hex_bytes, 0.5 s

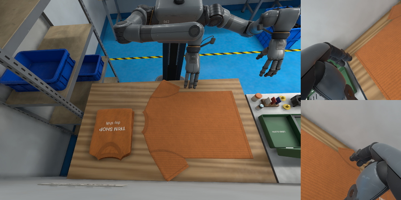R 176 598 456, 0 100 0, -11 0 -99, 96, tips 17 -13 122, 29 106 123, 6 107 125, -18 107 121. L 549 596 511, 0 100 0, 11 0 99, 96, tips 17 13 122, 29 -106 123, 6 -107 125, -18 -107 121. Base. Camera 957, -7 87 48, 100 8 0

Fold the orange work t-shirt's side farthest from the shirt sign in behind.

7ED8048018008008000008008008008008008008008008008008008008107E77F680080080000080080080080080080080080080080080080080080092A
